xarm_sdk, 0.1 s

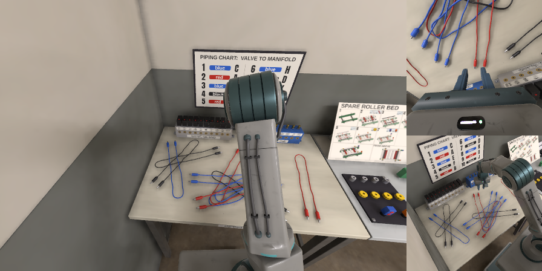R 594 -80 140, 12 -6 -99, 42 91 0, 30. Base. Camera 8 148 706, 75 -2 -66, -2 -100 0
arm.set_servo_cartesian([594.5, -79.7, 139.9, -180.0, 7.8, 155.1])
arm.set_gripper_position(231)
base.move(0.0, 0.0, 0.0)

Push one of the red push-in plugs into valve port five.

arm.set_servo_cartesian([626.1, -69.8, 105.5, -180.1, 10.3, 148.6])
